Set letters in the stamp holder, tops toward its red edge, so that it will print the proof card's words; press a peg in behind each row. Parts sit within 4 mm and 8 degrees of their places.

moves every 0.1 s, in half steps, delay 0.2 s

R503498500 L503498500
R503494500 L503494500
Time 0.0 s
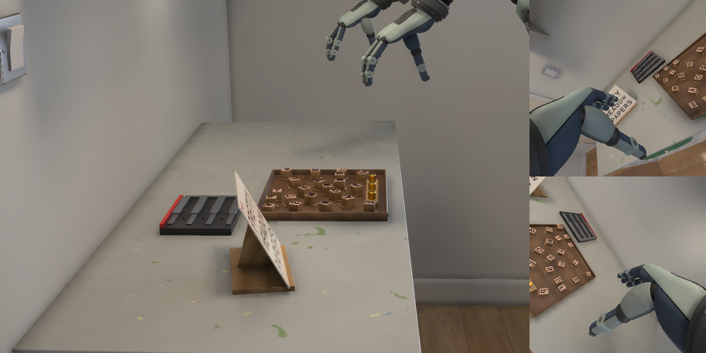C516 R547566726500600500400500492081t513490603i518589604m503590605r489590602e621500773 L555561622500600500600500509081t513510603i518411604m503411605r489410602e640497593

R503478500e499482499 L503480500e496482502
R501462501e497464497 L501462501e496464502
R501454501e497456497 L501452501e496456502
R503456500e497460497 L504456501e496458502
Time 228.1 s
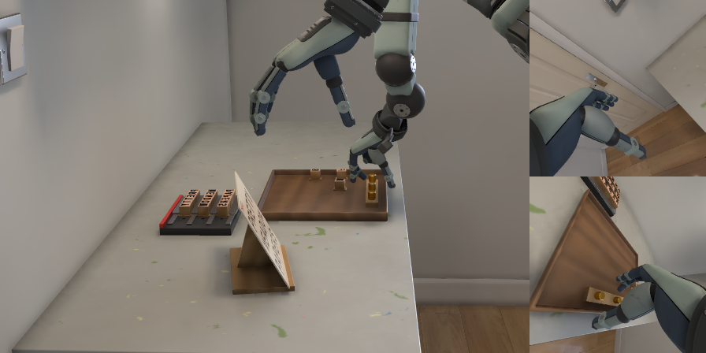C516 R550618664518596521423500564071t513494604i517583606m503572605r492534556e560503640 L511550492500600500600500510081t513510603i518411604m503411605r489410602e596486463

Rt500499500
Rm500503500
Rt500508501i501499500m500495500
Rt500512501i501495500m500490500
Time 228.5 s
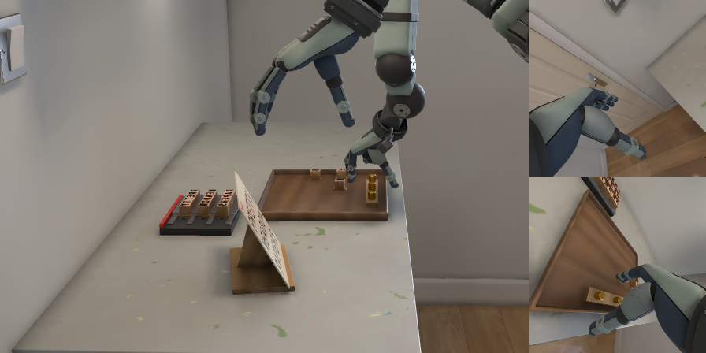C516 R550618664518596521423500564081t513489603i519585605m505590605r492534556e560503640 L511550492500600500600500510081t513510603i518411604m503411605r489410602e596486463

Rt500512501i500492500m500488500
Rt500510500i500494499m500488500
Rt500510500m500489500
Rt499511500i500496499m500489500
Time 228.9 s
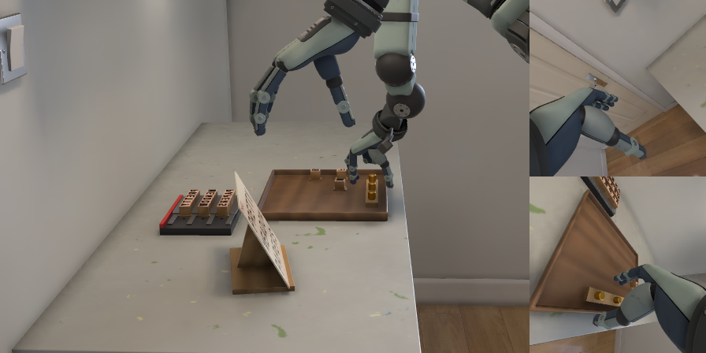C516 R550618664518596521423500564062t513502604i520576607m505577605r492534556e560503640 L511550492500600500600500510081t513510603i518411604m503411605r489410602e596486463

Rt500511500i500493499m500489500
Rt500510500i500491500m500493500
Rt500503500i500490500m500495500
Rt500503500i500495500m500496500
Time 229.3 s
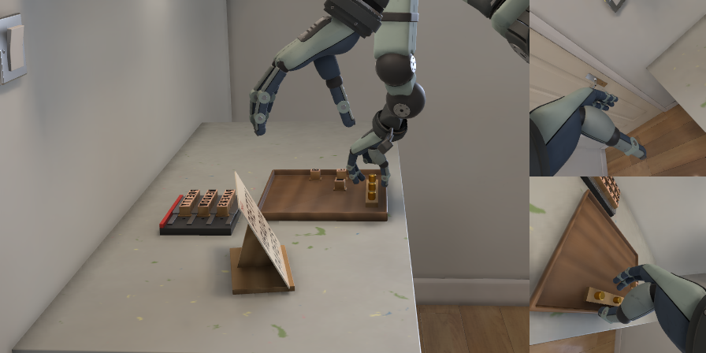C516 R550618664518596521423500564040t513515605i520569605m505564605r492534556e560503640 L511550492500600500600500510081t513510603i518411604m503411605r489410602e596486463

Ri500495500
Rt500502500i500498500m500499500
Rt500508498i500496499m500497499r500500498
Rt500501500i500499500m500499500r500501500
Ri500499500m500500501r500500501
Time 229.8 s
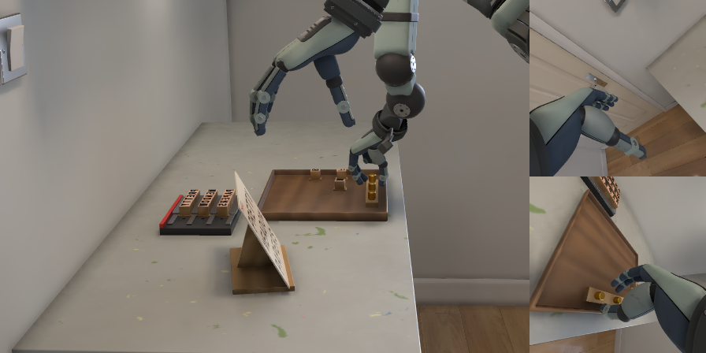C516 R550618664518596521423500564032t513517605i520562606m505561605r492534556e560503640 L511550492500600500600500510081t513510603i518411604m503411605r489410602e596486463

Rm500501501r500500501
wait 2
R501506499t500503500i500497500m500496500
R501514499t500505500i500495500m500494500
R501518499t500505500
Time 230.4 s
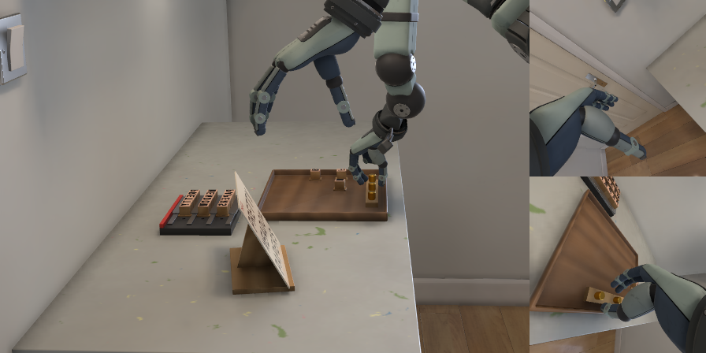C516 R550618664518596521423500564029t513519604i520561605m505560606r492534556e560503640 L511550492500600500600500510081t513510603i518411604m503411605r489410602e596486463

R501522499t500505500i500495500m500494500
R501520499t500504500i500495500m500494500
R503514500t500504500i500495500m500494500
R503506500t500504500i500495500m500494500
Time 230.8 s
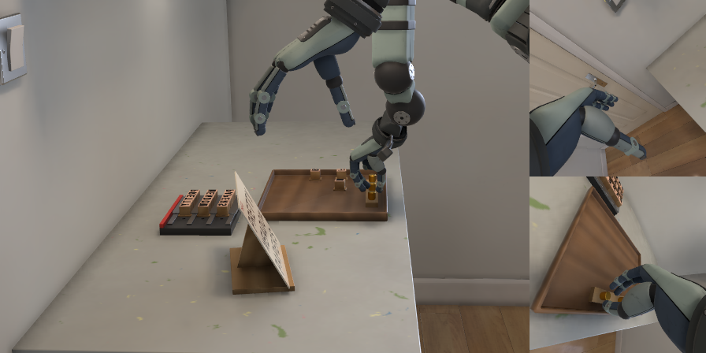C516 R550622664518596521423500564019t513524605i520555605m505554606r492534556e557507640 L511550492500600500600500510081t513510603i518411604m503411605r489410602e596486463

Rt500504500i500495500m500498499
Rt500499500i500495500m500499499
Rt500502500i500499500m500497499
Rt500507498i500497499m500494498r500500499
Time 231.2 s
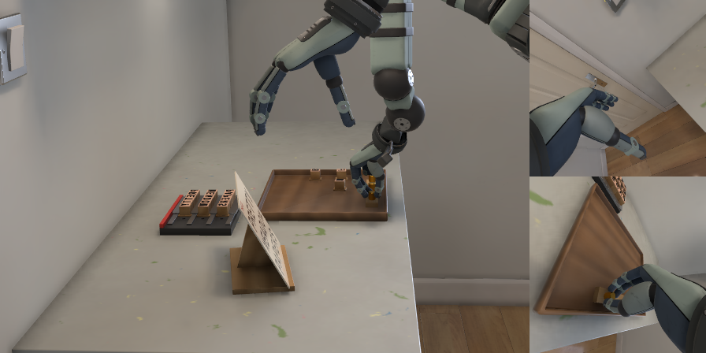C516 R550624664518596521423500564010t513527605i520550606m505549606r492534556e556509640 L511550492500600500600500510081t513510603i518411604m503411605r489410602e596486463

Rt501513496i499496498m500493497r500500497
hold
Ri499495498m500493497
Rr500500498
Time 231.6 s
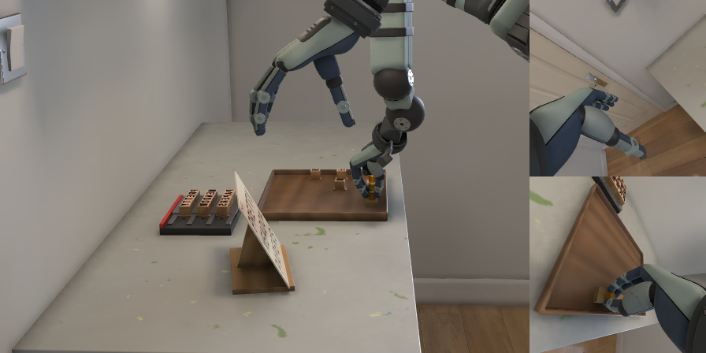C516 R550624664518596521423500564009t513528605i520548606m505549606r492534554e556509640 L511550492500600500600500510081t513510603i518411604m503411605r489410602e596486463

Rt501512496m499492497r500500498
Rr500500498
R501494499i499494498r500500498
R501490499r500500498
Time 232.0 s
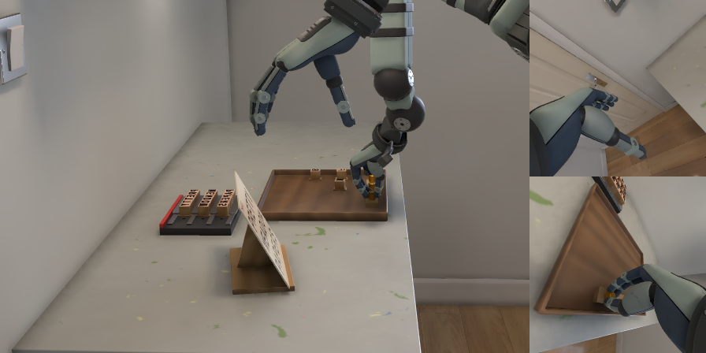C516 R550624664518596521423500564008t513528604i520548605m505549606r492534551e556509640 L511550492500600500600500510081t513510603i518411604m503411605r489410602e596486463

R503484500t501513496r500500498
R503478500r500501498
R503472500i498494498
R500470500r500501499
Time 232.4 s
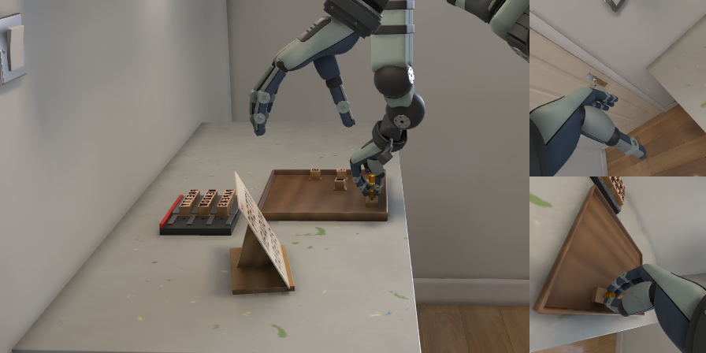C516 R550622664518596521423500564007t513528604i521548605m505548606r492534549e557507640 L511550492500600500600500510081t513510603i518411604m503411605r489410602e596486463

R499468499
R490466496500496500500t500514495i499493497m500492496r500501499
R467476492500490500500
R441490485500484500500
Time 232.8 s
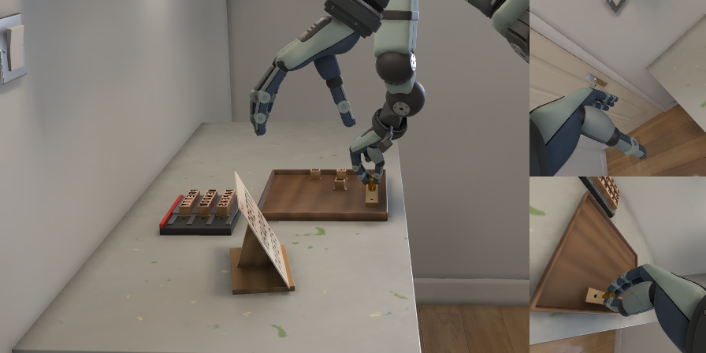C516 R549616664518596521423500564008t513528604i520548605m505548606r492535548e561501640 L511550492500600500600500510081t513510603i518411604m503411605r489410602e596486463

R411498477500476500500i498494498
R391500473500470500500
R381498469501466501500
R379498468501466501500e480520493
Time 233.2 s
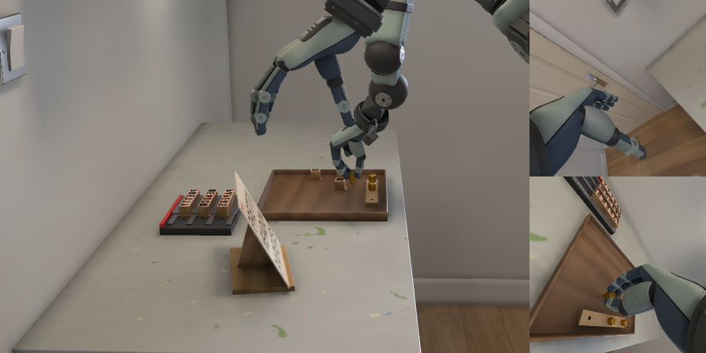C516 R537613661515596523416500555007t513528604i520548605m505548606r492536547e562498637 L511549492500600500600500510081t513510603i518411604m503411605r489410602e596486463

R379498468499466501500e478526494
R379498470499466501500
R379498470499464501500
R378498469499464501500
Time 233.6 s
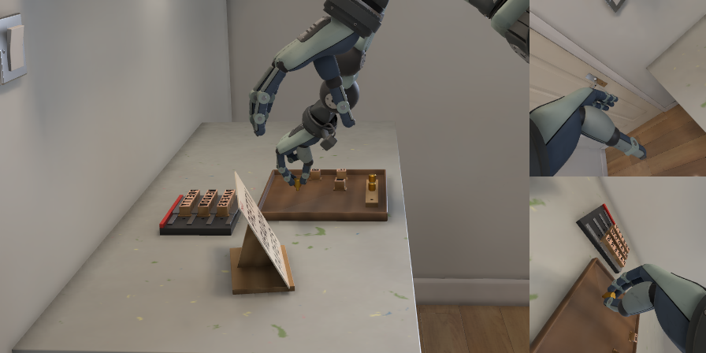C516 R507613654508596526404500529007t513528604i520548605m505548606r492536547e556504634 L511550492500600500600500510081t513510603i518411604m503411605r489410602e596486463

R379500470499466501500
R381502469499466501500
R391504473499470501500
R404504476500474503500
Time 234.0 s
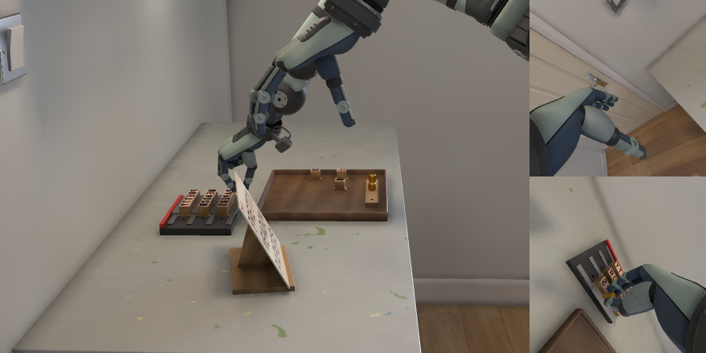C516 R483614648502596527400501506007t513528604i520548605m505548606r492536547e551511631 L511550492500600500600500510081t513510603i518411604m503411605r489410602e596486463

R434504484501480501500
R464502492499488501500
R484498497
R494498498
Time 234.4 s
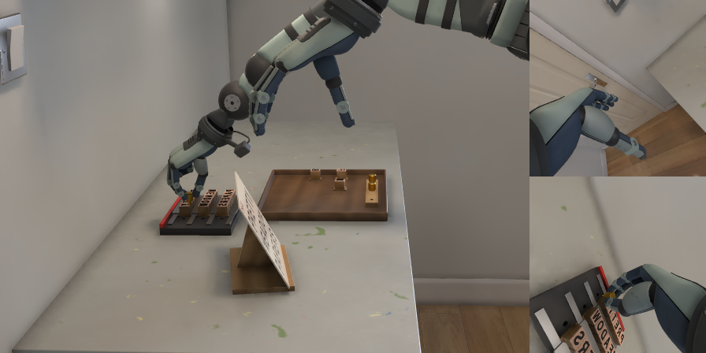C516 R461615643497596527401501485007t513528604i520548605m505548606r492536547e544527627 L510550491500600500600500510081t513510603i518411604m503411605r489410602e596486463

R499498499501500501500
hold
R503498500
hold
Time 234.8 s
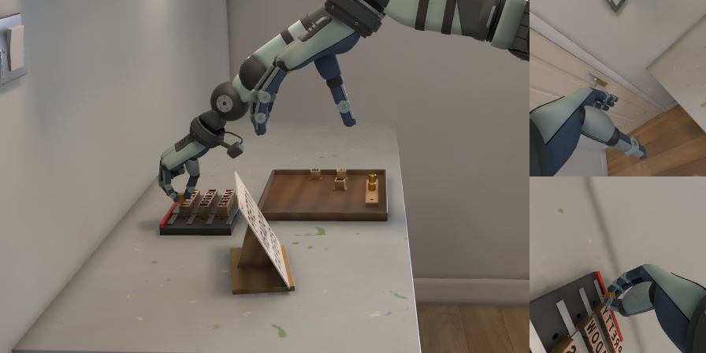C516 R459615643496596527401500484007t513528604i520548605m505548606r492536547e544528627 L511549492500600500600500510081t513510603i518411604m503411605r489410602e596486463

hold
hold
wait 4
R504506504494500498500
R506514508490500496500
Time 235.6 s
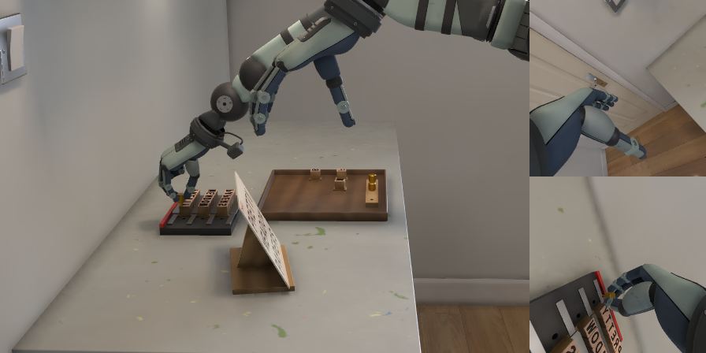C516 R459615643496596527401500484007t513528604i520548605m505548606r492536547e544528627 L511550491500600500600500510081t513510603i518411604m503411605r489410602e596486463

R505518507
R504520504
R503518503
R502512504
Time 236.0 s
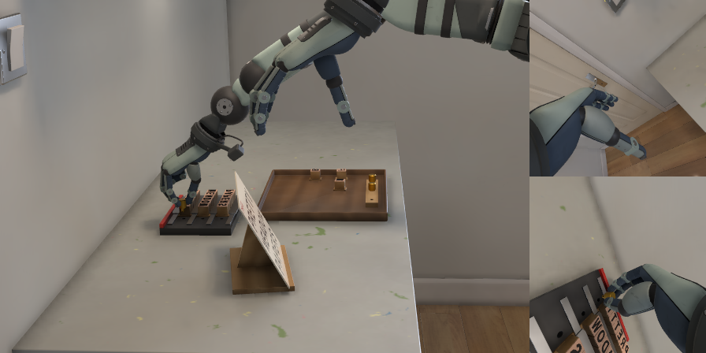C516 R459619644497597523401501484007t513528604i520548605m505548606r492536547e543532629 L511550492500600500600500510081t513510603i518411604m503411605r489410602e596486463

R503506505
R505502507
R505502507
R503504503
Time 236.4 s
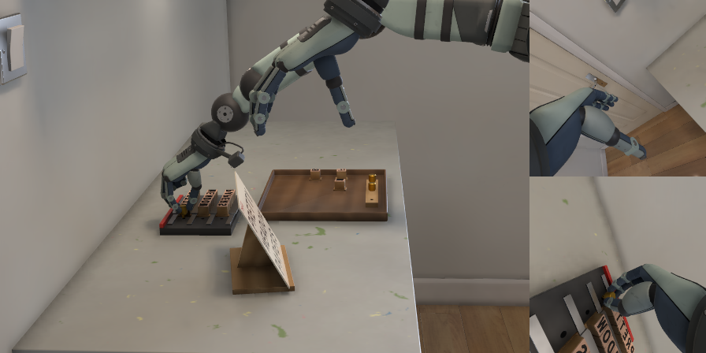C516 R460622646497597523401501484007t513528604i520548605m505548606r492536547e543534629 L511550492500600500600500510081t513510603i518411604m503411605r489410602e596486463

hold
hold
hold
hold
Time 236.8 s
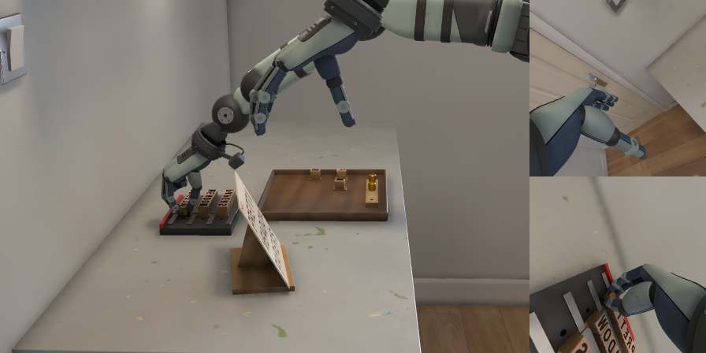C516 R459622646497597523401501484007t513528604i520548605m505548606r492536547e543535630 L511550492500600500600500510081t513510603i518411604m503411605r489410602e596486463

hold
R504502501
R504504501
R506506500
R506506500
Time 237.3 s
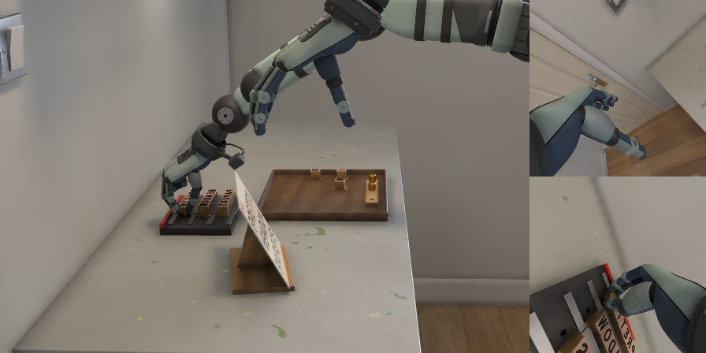C516 R459622646497597523401501484007t513528604i520548605m505548606r492536547e543535630 L511550491500600500600500510081t513510603i518411604m503411605r489410602e596486463

hold
hold
R506508502t501520492i498490496m499490496
R506512502t501521492m499489496
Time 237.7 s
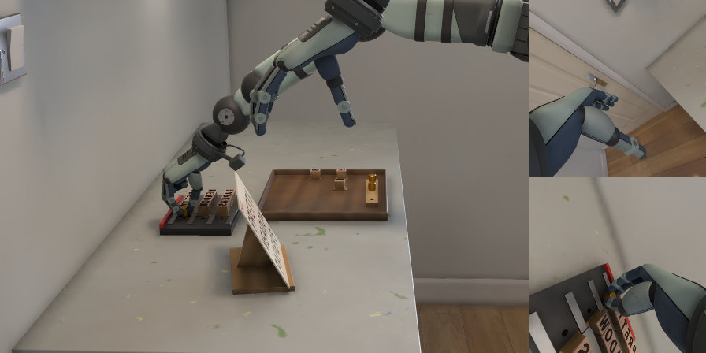C516 R460623646497597523401500484007t513528604i520548605m505548605r492536547e543535630 L511550491500600500600500510081t513510603i518411604m503411605r489410602e596486463

R506514502
R507516504t502521492m500489495
R507516504
R507516504
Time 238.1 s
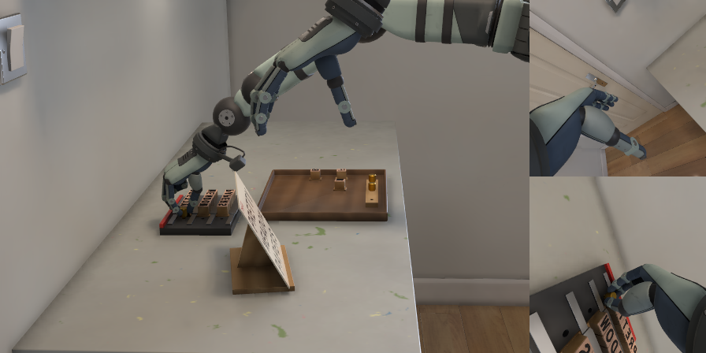C516 R460623646496597523401500484006t512529604i519548605m504548606r492536547e543536630 L511550491500600500600500510081t513510603i518411604m503411605r489410602e596486463

R507516504
hold
hold
R507514504t502524490i498488495m500488494
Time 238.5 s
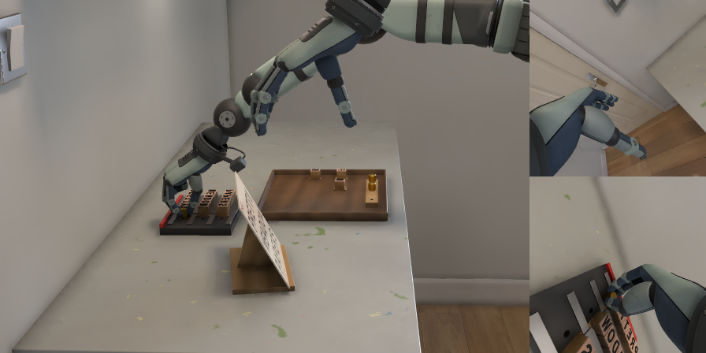C516 R460624646496597523401500484006t512529604i519548605m504548606r492536547e543536630 L511550491500600500600500510081t513510603i518411604m503411605r489410602e596486463

R509514505t503524489
Rm500487494
R509516505t503524489i498487495
hold
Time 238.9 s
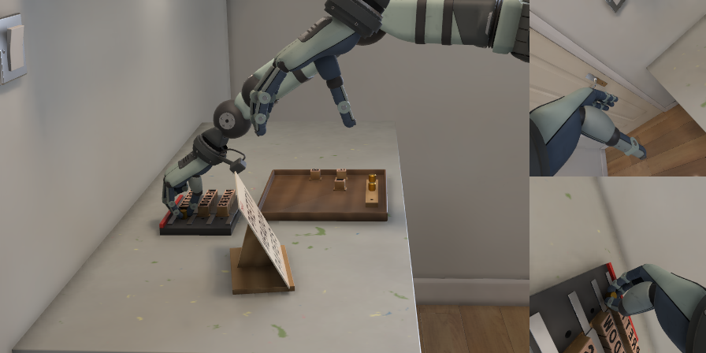C516 R460624646496597523401500484006t512530604i520548605m504548606r492536547e543537630 L511550491500600500600500510081t513510603i518411604m503411605r489410602e596486463

hold
hold
R507510504t503522491i497490496m501488494
R507506504t503519492i497491496m501489495
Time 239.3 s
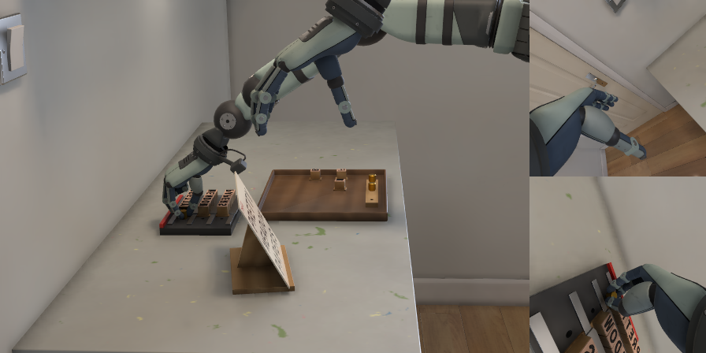C516 R460625646496597523401500484005t512530604i521546605m504548606r492536547e543537630 L511550491500600500600500510081t513510603i518411604m503411605r489410602e596486463

R504502504t502517493i497492496m501489495
R506500502t502516494m500490495
Rt502515495i498492497m500490496
Rt502514495
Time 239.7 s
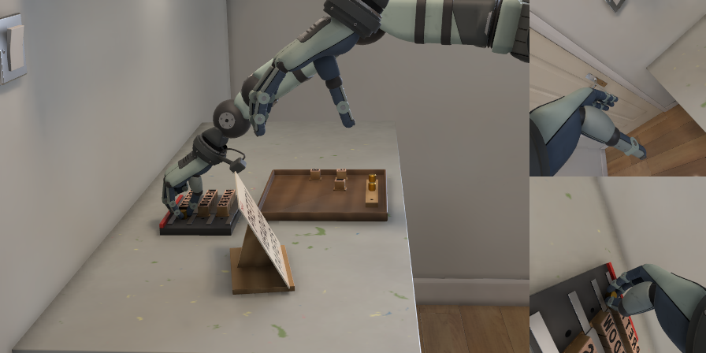C516 R460624646497597523401501484006t512530604i520548605m505549606r492536547e543536630 L511550491500600500600500510081t513510603i518411604m503411605r489410602e596486463

Rm500490496
hold
R503498500500500500500t502513496
hold
hold
hold
R503498500
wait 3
Rt502513495
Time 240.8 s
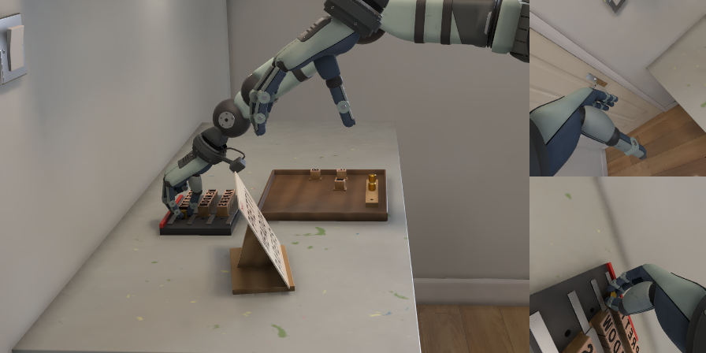C516 R460624646497597523401501484009t513528605i521549605m505550607r492536547e543536630 L511550491500600500600500510081t513510603i518411604m503411605r489410602e596486463

Rt501506498i499496499m500495498
Rt500499500i500501500m500500501
Rm500501500
Ri500501500
Rt500499500i500501500m500501499
Ri500501500m500501500
Rt500495500i500504500m500504500
Rt500496500i500504499m500504499
Rt500498500
Ri499501500m500501499r500499504
Rm500499500r500498505
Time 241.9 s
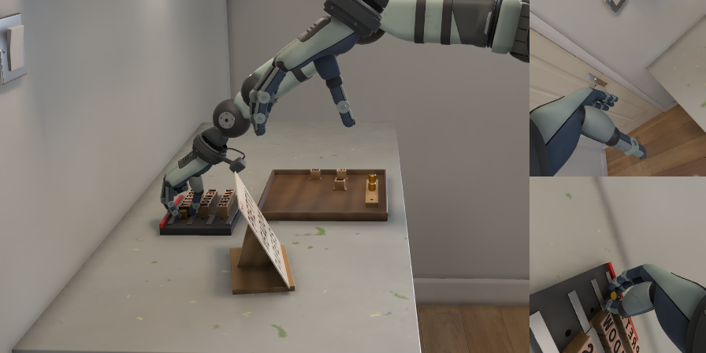C516 R460624646497597523401501484016t512525605i521552605m505554607r492536547e543536630 L511550492500600500600500510081t513510603i518411604m503411605r489410602e596486463

Rr500498506
Rm501499500r500499505
hold
hold
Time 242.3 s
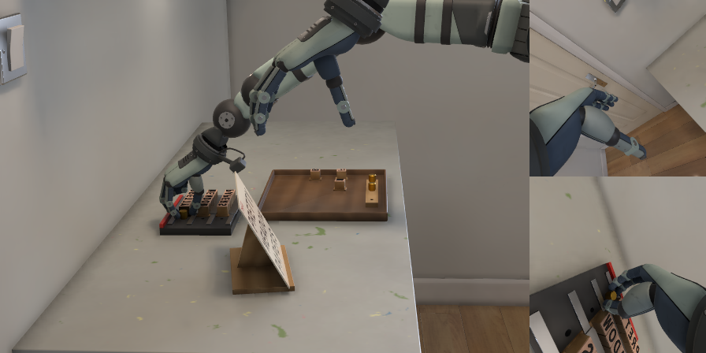C516 R460624646497597523401501484017t512525605i520553605m505554606r492534553e543536630 L511550492500600500600500510081t513510603i518411604m503411605r489410602e596486463

R503490500t500497500i499504500m500503499r500500501
R504478501t500493500i499507500m500507499
R509464502t500494500m500506500
R511456502i500504500
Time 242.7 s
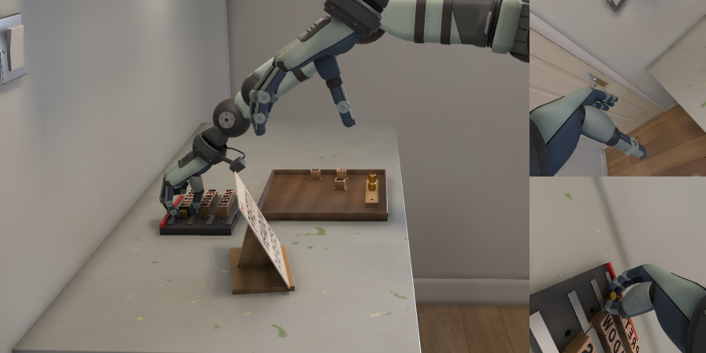C516 R460624646497597523401501484018t512524605i520554605m506555605r492534555e543536630 L511550492500600500600500510081t513510603i518411604m503411605r489410602e596486463

R527462508
R554482518
R582494528
R607496539503500500500
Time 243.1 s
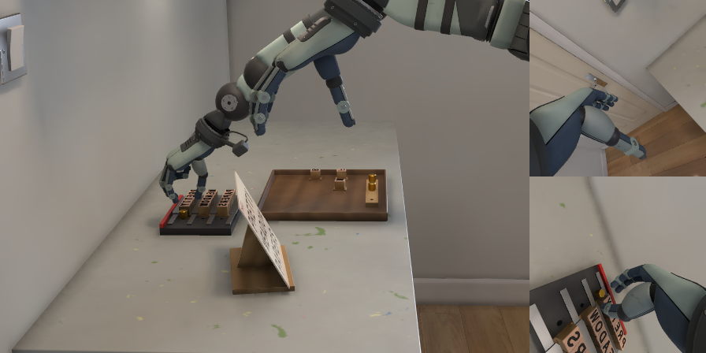C516 R462616647497597523401501484029t512519605i520560605m506560605r492534555e545527631 L511550491500600500600500510081t513510603i518411604m503411605r489410602e596486463

R622496544
R629498545501500501500
R629500545
R629500545503500500500
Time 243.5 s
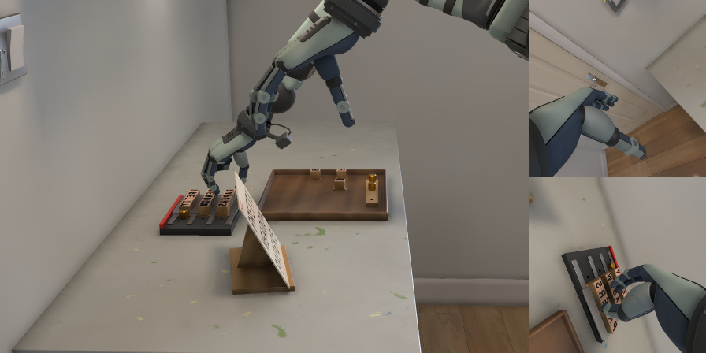C516 R484615655497597524401500484030t512518605i520561605m506560605r492534555e553513639 L511550492500600500600500510081t513510603i518411604m503411605r489410602e596486463

R629500545
R629500545
R627500546
R627502546503500500500
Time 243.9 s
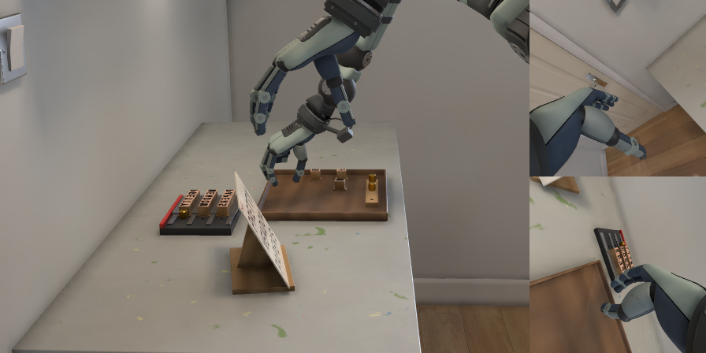C516 R511615664496597525401500484030t512518605i520561605m506560605r492534555e566505650 L511550492500600500600500510081t513510603i518411604m503411605r489410602e596486463

R620504542
R610506539501500501500
R584506529
R554504518e505510510
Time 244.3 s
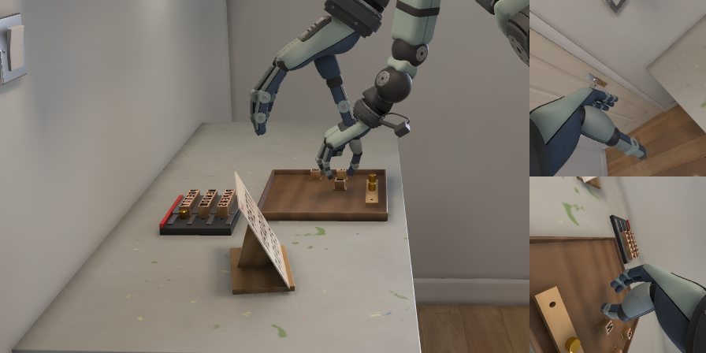C516 R541616675496596526401500484030t512518605i520561605m506560605r492534555e582503662 L511549492500600500600500510081t513510603i518411604m503411605r489410602e596486463

R529502510501500499500e489506498
R516502503
hold
hold
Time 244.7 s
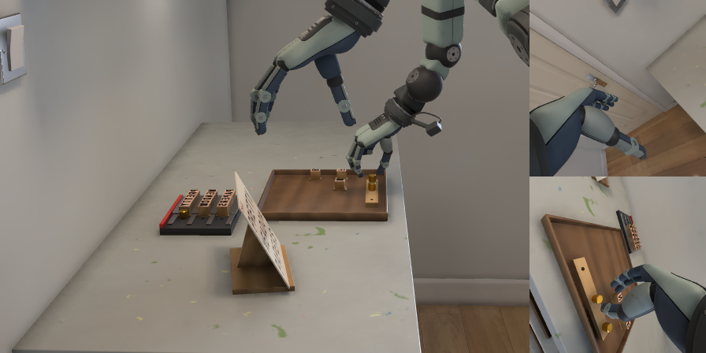C516 R551617678496596527401500484030t512518605i520561605m506560605r492534555e583505663 L511549492500600500600500510081t513510603i518411604m503411605r489410602e596486463

hold
hold
hold
hold
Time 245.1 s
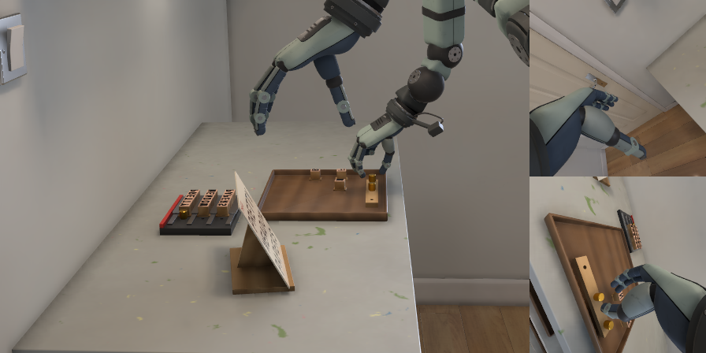C516 R552618678496596527401500484030t512518605i520561605m506560605r492534555e583505664 L511549492500600500600500510081t513510603i518411604m503411605r489410602e596486463

Rt500502500m500499500
R504506501t500505500i500496500m500496500
R504516501t500506500i500495500m500495500
R503524500t500505500m500494500
R503524500t500504500i500495500m500494500
R503518500t500504500i500495500m500494500
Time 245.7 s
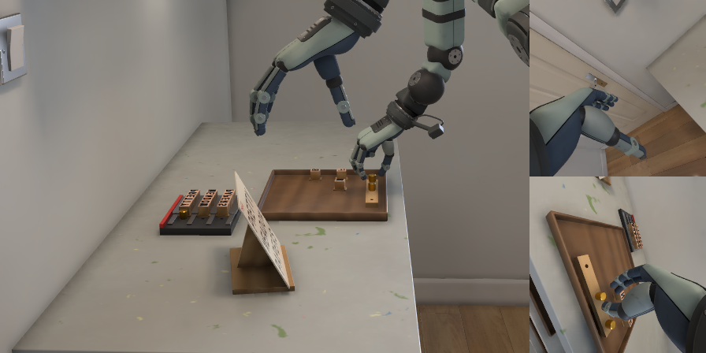C516 R552619679496596527401500484023t512522605i520558605m506557605r492534555e583506665 L511550492500600500600500510081t513510603i518411604m503411605r489410602e596486463

R501512499t500504500i500495500m500494500
R503506497t500505500i500495500m500494500
Rt500501500i500495500m500499500
Rt500500499i500495500
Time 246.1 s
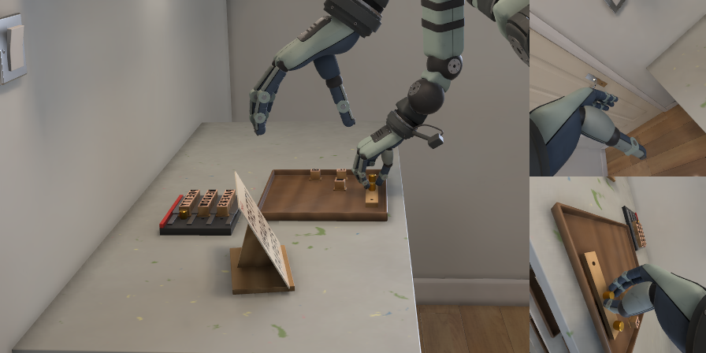C516 R552624679496596527401500484011t512527605i520551605m506550606r492534555e583511667 L511550492500600500600500510081t513510603i518411604m503411605r489410602e596486463

Rt501506498i500498499m499496498
Rt501512496i499497498m499493497r500500498
Rt501512497i499497498
Ri499496498r500500497
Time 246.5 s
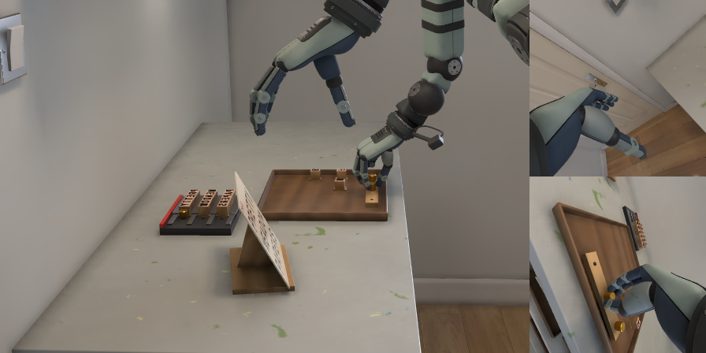C516 R552624679496596527401500484010t512527604i520549606m505550606r492534555e583511667 L511550492500600500600500510081t513510603i518411604m503411605r489410602e596486463

R501498499
Rr500500498
Rr500500498
hold
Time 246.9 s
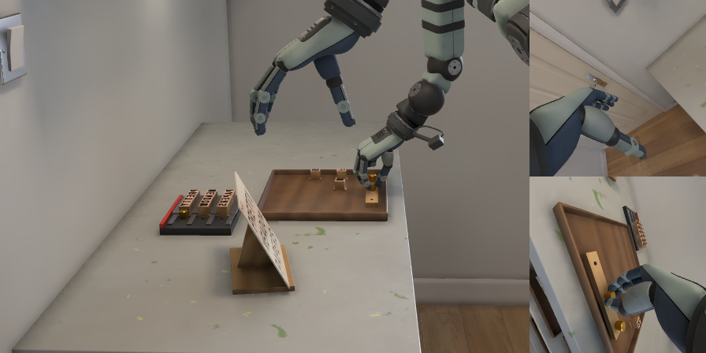C516 R553624679496596527401500484008t513529604i520550605m505549606r492534553e583511668 L511550492500600500600500510081t513510603i518411604m503411605r489410602e596486463

Rr500500498
hold
R500498497r500500498
hold
hold
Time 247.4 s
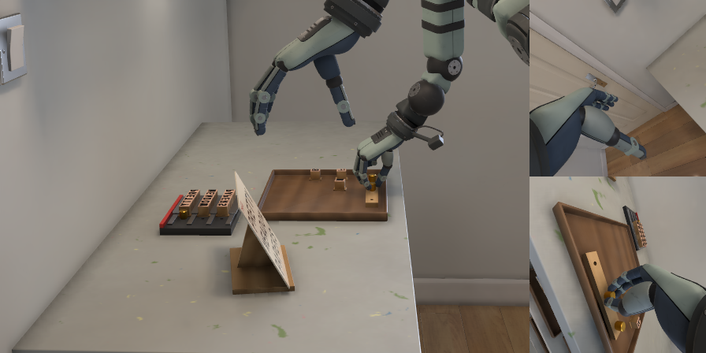C516 R552624679496596527401500484008t513529604i520550605m505549606r492534549e583511667 L511550492500600500600500510081t513510603i518411604m503411605r489410602e596486463

R501494499r500501499
R501490499
R501484499
R503478500
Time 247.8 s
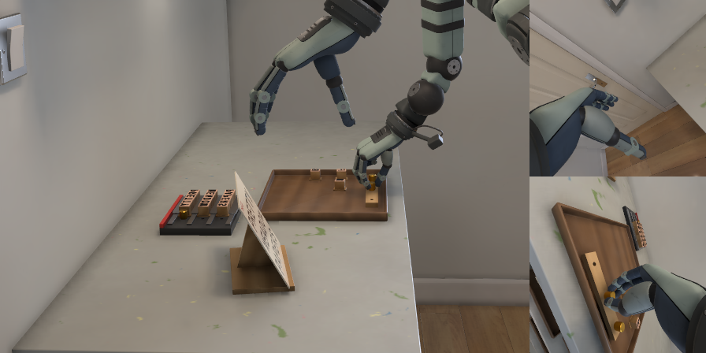C516 R552623679496596527401500484008t513529604i520550605m505549606r492535548e583510667 L511550492500600500600500510081t513510603i518411604m503411605r489410602e596486463

R503472500r500501499
R503470497
R498466496
R490464494
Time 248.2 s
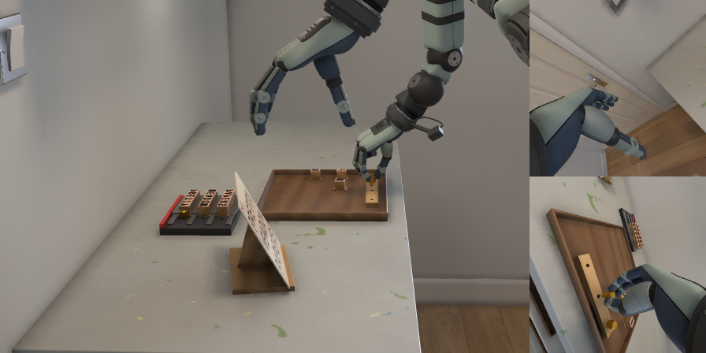C516 R552619679496596527401500484008t513529604i520550605m505549606r492535547e583507665 L511550492500600500600500510081t513510603i518411604m503411605r489410602e596486463

R471476485
R447490472
R420498461
R398498452
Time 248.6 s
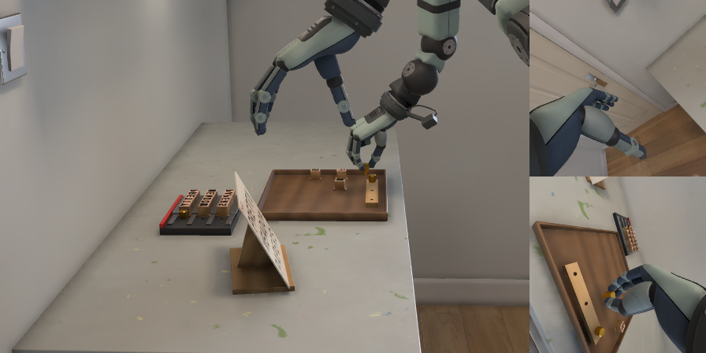C516 R547613677496596527401500484008t513529604i520550605m505549606r492536547e581501660 L511549492500600500600500510081t513510603i518411604m503411605r489410602e596486463

R389498447
R388496446500500500500t500512496i499494498m500493497r500501500
R389496447t500513496m500492497
R389498447500500500500t500514495i498493498
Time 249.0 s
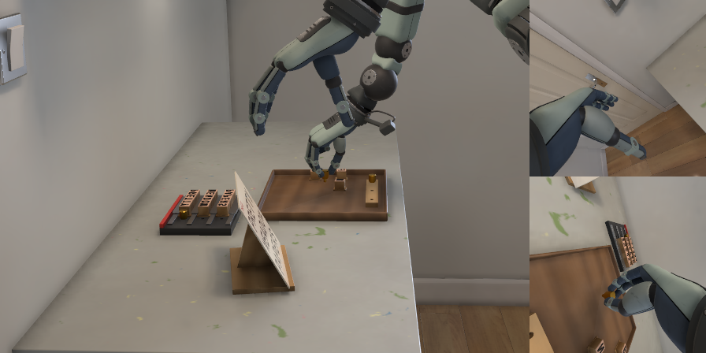C516 R525614667496596527401500484008t513529604i520550605m505549606r492536547e570501651 L510550492500600500600500510081t513510603i518411604m503411605r489410602e596486463

R388498446t501514495
R386498447m500492496e453532453
R388500449
R389502450
